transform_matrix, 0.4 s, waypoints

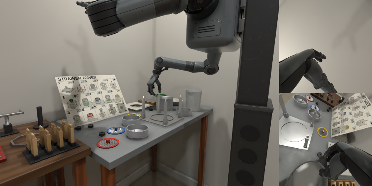R 484 -244 134, -18 -31 -93, 48 80 -36, 32, tips 17 22 124, 26 71 124, 6 71 124, -13 41 66. L 653 231 631, 81 59 4, -59 81 -8, 96, tips 17 13 122, 29 -106 123, 6 -107 125, -18 -107 121. Base. Camera -131 775 312, 60 -79 -15, -80 -60 0
right matrix: -0.857 0.481 -0.182 0.484 0.515 0.800 -0.307 -0.244 -0.002 -0.357 -0.934 0.134; gripper: 0.032; thumb: 0.017 0.022 0.124; index: 0.026 0.071 0.124; middle: 0.006 0.071 0.124; ring: -0.013 0.041 0.066
left matrix: 0.078 -0.585 0.807 0.653 -0.036 0.807 0.589 0.231 -0.996 -0.075 0.042 0.631; gripper: 0.096; thumb: 0.017 0.013 0.122; index: 0.029 -0.106 0.123; middle: 0.006 -0.107 0.125; ring: -0.018 -0.107 0.121
base: 0.000 0.000 0.000

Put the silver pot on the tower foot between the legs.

right matrix: -0.861 0.473 -0.190 0.484 0.509 0.804 -0.307 -0.243 0.007 -0.361 -0.932 0.075; gripper: 0.033; thumb: 0.017 0.023 0.123; middle: 0.006 0.072 0.124; ring: -0.013 0.041 0.067
